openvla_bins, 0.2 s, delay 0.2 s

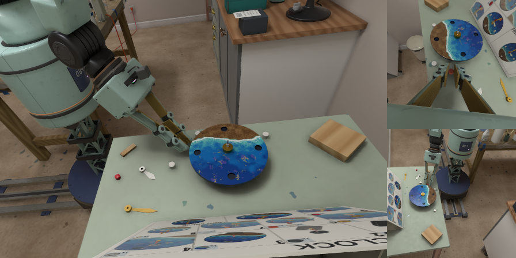R -34 33 616, 65 66 38, -32 69 -65, 16. Camera 493, -11 -70 -70

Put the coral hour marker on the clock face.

126 119 113 131 128 123 19
